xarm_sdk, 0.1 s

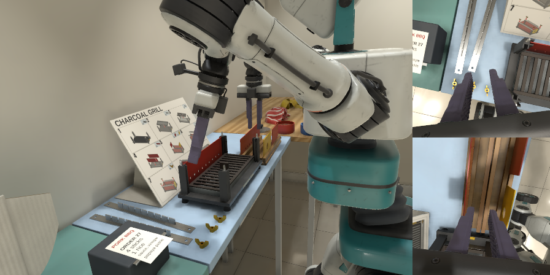R 389 -305 984, 2 0 -100, -100 -1 -2, 26. L 387 204 1042, 29 11 -95, 33 -94 0, 30. Base. Camera 58 763 1279, 45 -85 -29, -89 -44 -8
right.set_servo_cartesian([389.4, -305.0, 984.4, -178.8, 0.0, -89.3])
right.set_gripper_position(171)
left.set_servo_cartesian([387.0, 204.3, 1042.5, -179.9, -18.0, 19.5])
left.set_gripper_position(199)
base.move(0.0, 0.0, 0.0)

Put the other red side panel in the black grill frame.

right.set_servo_cartesian([408.6, -340.5, 981.6, -177.4, 0.0, -89.3])
base.move(0.0, 0.1, 0.0)
